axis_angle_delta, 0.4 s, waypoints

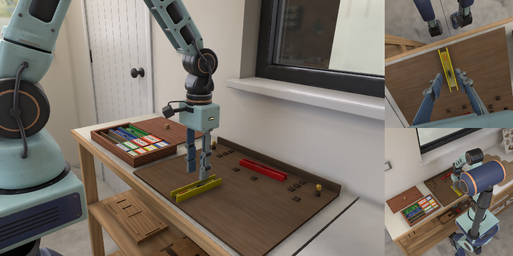R 402 -87 78, -1 -1 -100, 4 100 -1, 41. Base. Camera -46 -588 433, 61 72 -34, 76 -65 1

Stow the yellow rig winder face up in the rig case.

position: 0.0 0.0 -3.4
base: 0.0 0.0 0.0
